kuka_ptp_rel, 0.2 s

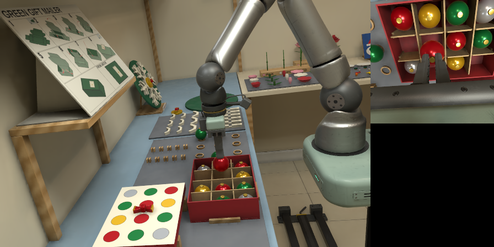R joints 33 21 60 123 -24 49 43, 415 132 134, 0 0 -100, 1 100 0, 9. Torso joints 469. Base. Camera 384 972 551, 13 -93 -35, -99 -8 -14

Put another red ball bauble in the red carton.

PTP_REL {A1 -2.99, A2 2.37, A3 -3.28, A4 1.35, A5 -3.22, A6 -3.04, A7 2.58}
GRIP(6.6)
